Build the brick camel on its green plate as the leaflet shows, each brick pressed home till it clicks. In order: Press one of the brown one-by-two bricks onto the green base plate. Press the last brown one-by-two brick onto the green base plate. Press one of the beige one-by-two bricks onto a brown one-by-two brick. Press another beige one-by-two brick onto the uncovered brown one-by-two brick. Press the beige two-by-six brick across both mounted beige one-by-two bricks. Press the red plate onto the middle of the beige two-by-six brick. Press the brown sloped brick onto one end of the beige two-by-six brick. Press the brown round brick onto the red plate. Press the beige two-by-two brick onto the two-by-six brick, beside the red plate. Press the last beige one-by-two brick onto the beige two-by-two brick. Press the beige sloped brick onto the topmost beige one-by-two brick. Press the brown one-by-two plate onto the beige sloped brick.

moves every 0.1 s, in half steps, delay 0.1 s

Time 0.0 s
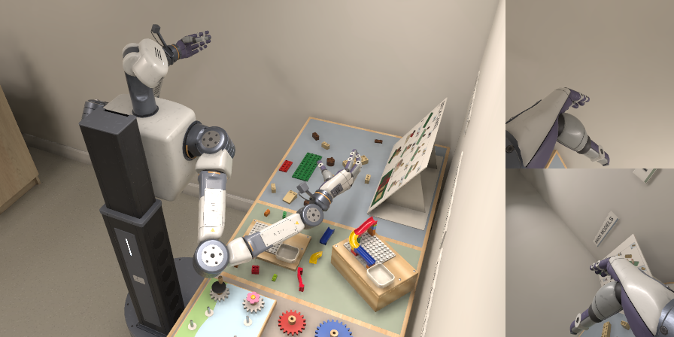C540 R555740545507491599592461490096t515488623i521606624m504606625r487607622l472604602e458759463 L446693677596483521515469406096t515512623i521394624m504394625r487393622l472396602e373770652

hold
R500494500 L500496500
R500482500e500482500 L500482500e500482500
R500466500e500466500 L500466500e499466499
R500454500e500454500 L500452500e501452501
R500448500e501452499 L500448500e504450504
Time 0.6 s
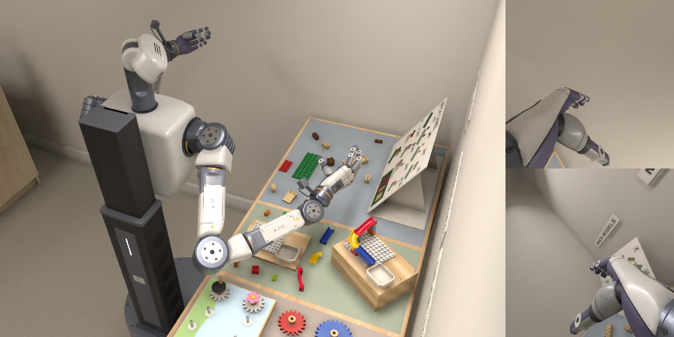C540 R555734545507491599592461490096t515488623i521606624m504606625r487607622l472604602e458753463 L446687677596483521515469406096t515512623i521394624m504394625r487393622l472396602e373763652

R500448500e500452497 L500446500e506448506
R500456500e500456500 L500456500e501456501
R500460500e500458500 L500460500e499460499
R500460500e499458501 L500460500e499460499
R500462500e499460501 L500462500e497462497
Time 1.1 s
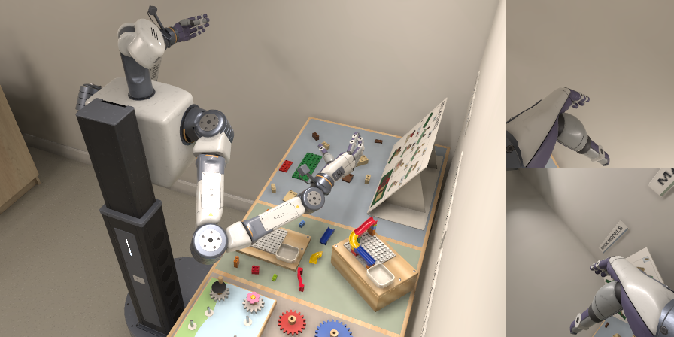C540 R555721545507491599592461490096t515488623i521606624m504606625r487607622l472604602e458741463 L446674677596483521515469406096t515512623i521394624m504394625r487393622l472396602e374751653

R500474500e499468504 L500476500e493472493
L500490500
hold
hold
hold
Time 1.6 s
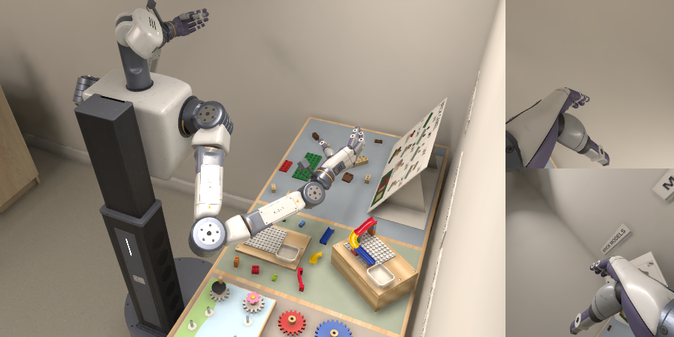C540 R555718545507491599592461490096t515488623i521606624m504606625r487607622l472604602e458737463 L446671677596483521515469406096t515512623i521394624m504394625r487393622l472396602e373748652

hold
B500500499
B500500495
B501500488
B502500479
B503500470
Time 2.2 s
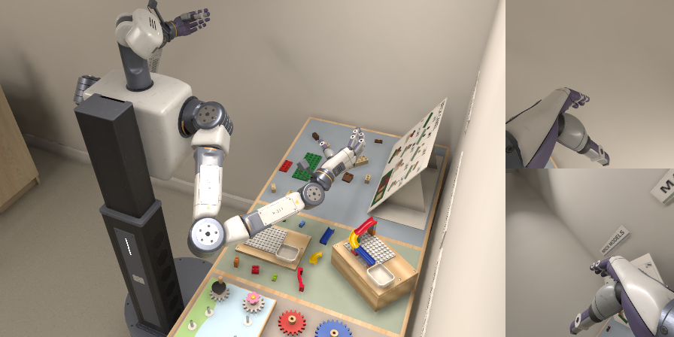C540 R555718542509491599591461488096t515488623i521606624m504606625r487607622l472604602e455737462 L449671676597483519513469406096t515512623i521394624m504394625r487393622l472396602e376748653

B503500463
B504500455
B505501449
B506501443
B506501437
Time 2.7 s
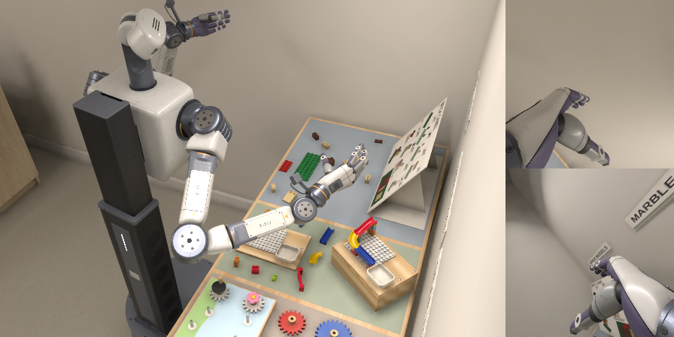C540 R553718520525491596588461474096t515488623i521606624m504606625r487607622l472604602e441737456 L470671669598483503498469405096t515512623i521394624m504394625r487393622l472396602e396748658

B507501431
B507501427
B507503423
B508503420
B509503417
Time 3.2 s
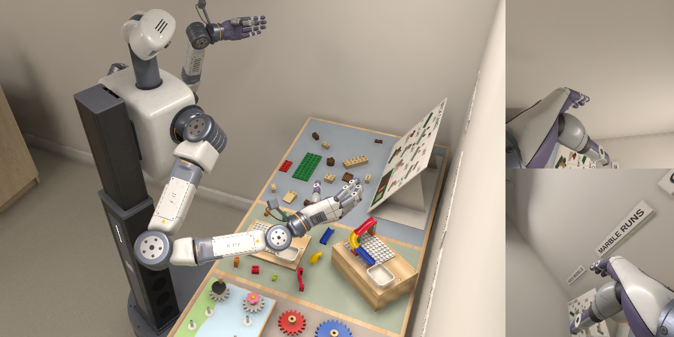C540 R542718485549491587578461451096t515488623i521606624m504606625r487607622l472604602e416737453 L502671650596483477473469409096t515512623i521394624m504394625r487393622l472396602e428748660

B508505416
B507505416
B507504415
B507505416
B506506419
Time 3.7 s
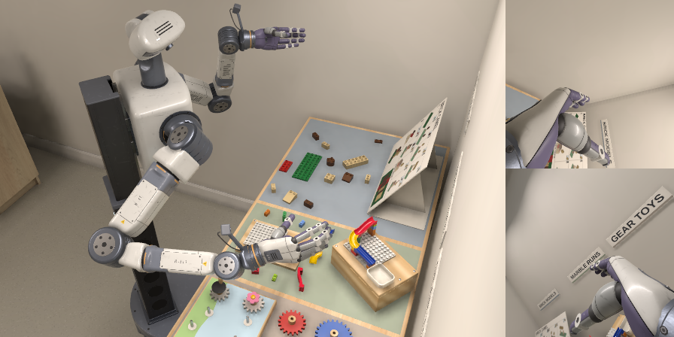C540 R516718450574491567559461430096t515488623i521606624m504606625r487607622l472604602e387737459 L529671620584483449446469422096t515512623i521394624m504394625r487393622l472396602e462748652

B506506421
B505506424
B504506428
B504506432
B504505438
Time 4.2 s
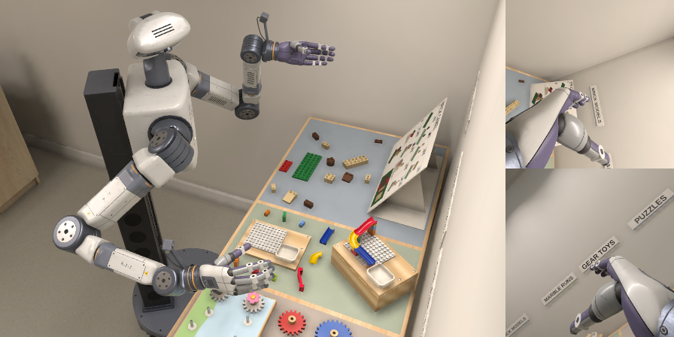C540 R484718427590491544537461416096t515488623i521606624m504606625r487607622l472604602e362737472 L544671587566483427426469440096t515512623i521394624m504394625r487393622l472396602e488748636

B503504445
B501504451
B501504458
B502503465
B501502473
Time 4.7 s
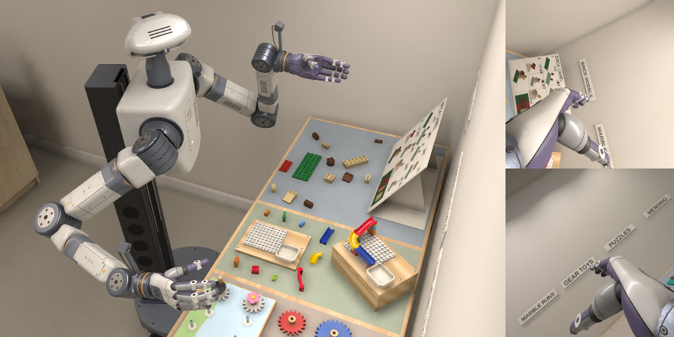C540 R459718418596491526521461410096t515488623i521606624m504606625r487607622l472604602e349737483 L548671563552483416416469455096t515512623i521394624m504394625r487393622l472396602e501748624

B500502480
B500501489
hold
hold
hold
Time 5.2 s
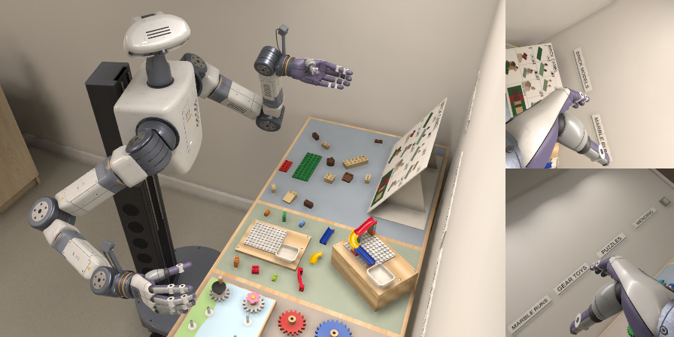C540 R452718416597491521516461409096t515488623i521606624m504606625r487607622l472604602e346737486 L548671557547483414414469459096t515512623i521394624m504394625r487393622l472396602e504748621

hold
hold
hold
L501502499503500500500
L501510493508502500500
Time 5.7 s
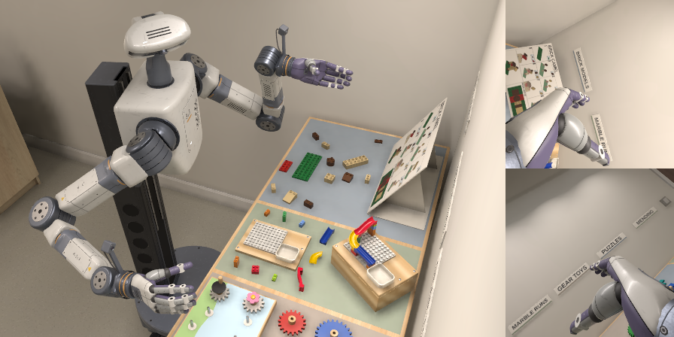C540 R452718416597491521516461409096t515488623i521606624m504606625r487607622l472604602e346737486 L548671557547483414414469459096t515512623i521394624m504394625r487393622l472396602e504747621

L501522484518506498500e499502507
L504536476531512497500e496504510
L504550467541516495500e496502516
L502566463549520495500e496502521
L500580463556526494500e496502524
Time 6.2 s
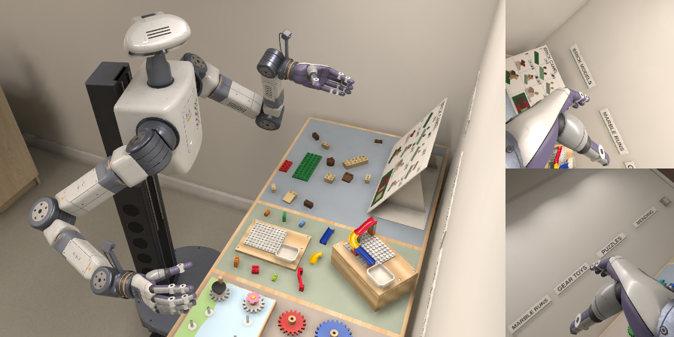C540 R452718416597491521516461409096t515488623i521606624m504606625r487607622l472604602e346737486 L548681551539504408410482461096t515512623i521394624m504394625r487393622l472396602e503748624

L498592465564532492500e495502528
L495600468565536491500e493500530
L490606473565540491500e493500530
L484610482565546491500e492500531
L483612492564550489500e493498533
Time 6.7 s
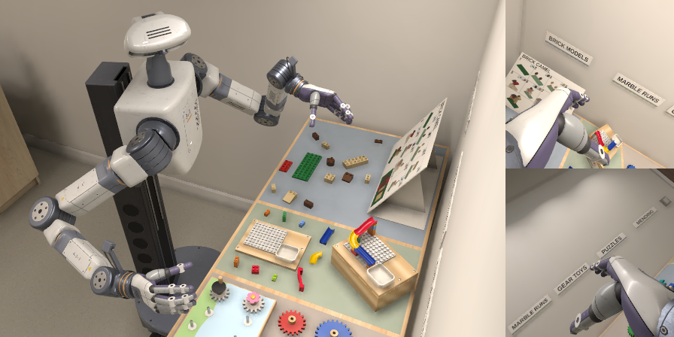C540 R452718416597491521516461409096t515488623i521606624m504606625r487607622l472604602e346737486 L546708543513554417401505488096t515512623i521394624m504394625r487393622l472396602e501749632

L480610500558552489500e492498534
L477604506551552491500e490500530
L478594512544550492500e492498528
L478584517538548492500e493496527
L478574517531546494500e493496524
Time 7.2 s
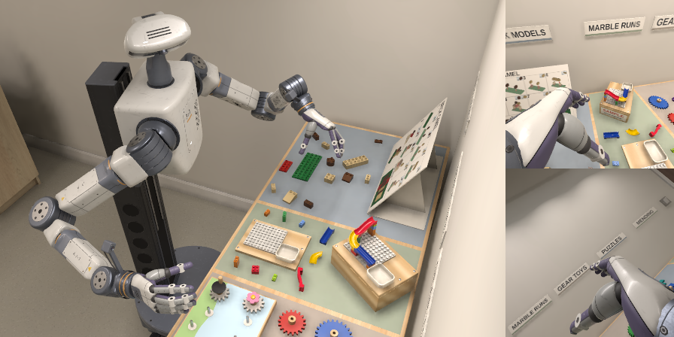C540 R452718416597491521516461409096t515488623i521606624m504606625r487607622l472604602e346737486 L539737545487587452408508538096t515512623i521394624m504394625r487393622l472396602e499748640

L480562517525540497500e493496521
L483550517520532497500e493498516
L489538514514526497500
L492524509508518500500
L497512506
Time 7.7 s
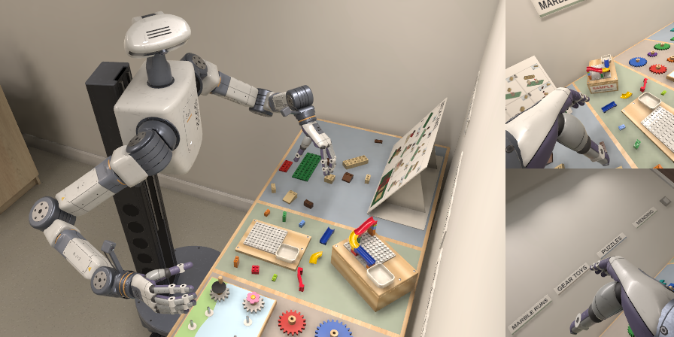C540 R452718416597491521516461409096t515488623i521606624m504606625r487607622l472604602e346737486 L535751550479594474424501565096t515512623i521394624m504394625r487393622l472396602e497748644

hold
L500500500500500500500
hold
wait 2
Li499500500m500513500r500505501
Li496500500m500539491r500528499l501515506
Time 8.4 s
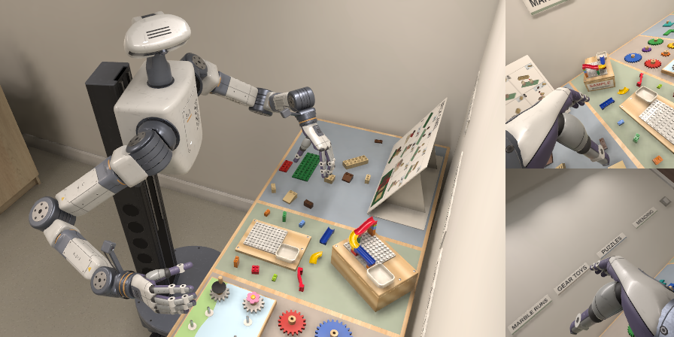C540 R452718416597491521516461409096t515488623i521606624m504606625r487607622l472604602e346737486 L534752551478594476425500567096t515512623i521394624m504394625r487393622l472396602e497748644

Li495500500m501556468r501560478l505546502
Li496500500m502545454r502557452l507562477
Lm502521461r505531448l506545453
Ll503516461
Lr500500489l500500480
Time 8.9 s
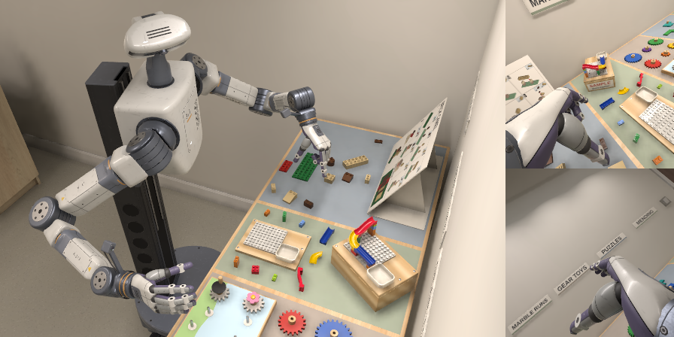C540 R452718416597491521516461409096t515488623i521606624m504606625r487607622l472604602e346737486 L534752551478594476425500567072t515512623i516395624m506456577r490460572l479463571e497748644

Ll501500496
L500510503t500491501i499514501l501500497
L502534510t500488501i499517501
L502562513t500486501i500514501
L503584511500498500500t500488500i500513500l500500499
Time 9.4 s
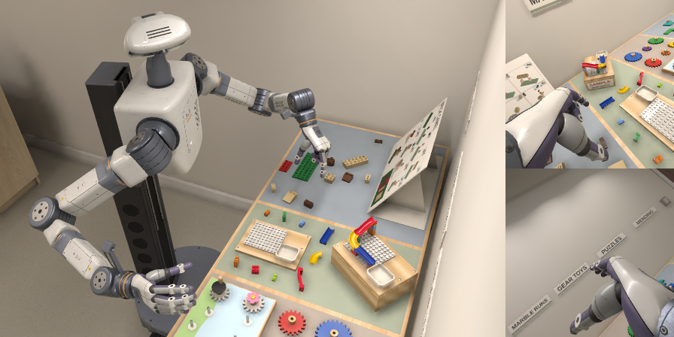C540 R452718416597491521516461409096t515488623i521606624m504606625r487607622l472604602e346737486 L535757552478595476425500567054t515502624i515410625m506457575r490460566l479461560e494750646

L503596508t500487500i500513500
L503590506t500488500
L500574503t500495500i500501500
L499556501t500493499i501508499m500500499r500500499l500500499
L500540500t499500500i500501500r499500500l501500500
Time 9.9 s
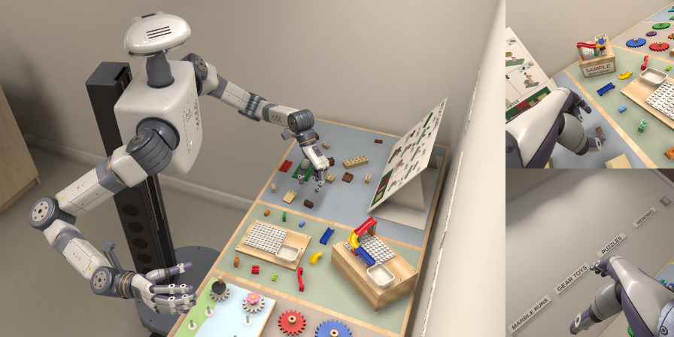C540 R452718416597491521516461409096t515488623i521606624m504606625r487607622l472604602e346737486 L535778553478594476425500566032t515487624i515423625m506457575r490460566l479461560e485757649

L501518499500500497500t500501500i500501500r499500500
Lt500499500i500497500r500500501
Lm500500501r501500500
Li500499500
L500508500
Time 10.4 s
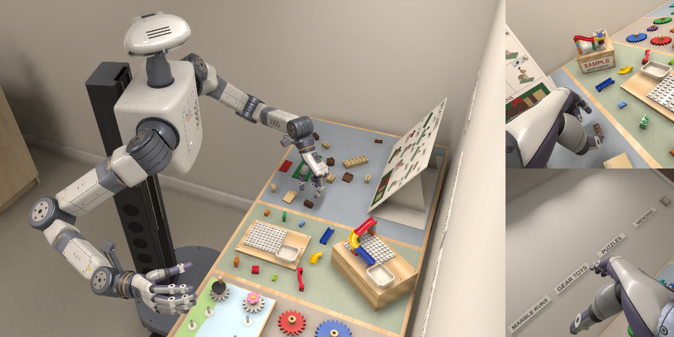C540 R452718416597491521516461409096t515488623i521606624m504606625r487607622l472604602e346737486 L535782553479595476425500566028t515484624i515424625m506457574r490460566l479461560e484758649

L501526501
L500542500500500503500
L500548500
L500544500t500495500i500504500
L500534500
